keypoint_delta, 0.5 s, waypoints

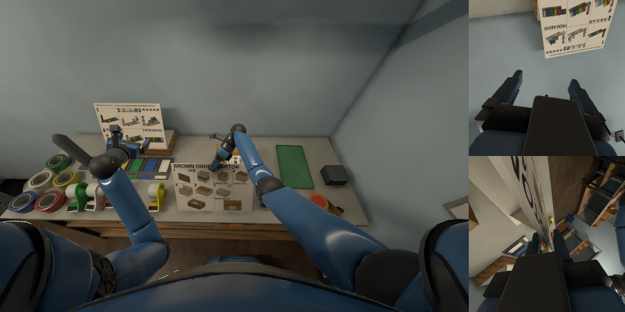R -112 658 441, -59 69 -43, -2 -54 -84, 27. L -421 477 462, -17 40 90, -93 -35 -2, 94. Base. Head 0 52. Camera 904, 0 79 61, 100 0 0

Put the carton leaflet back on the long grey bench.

R513486510501506510500491488 L500500500 B500500500
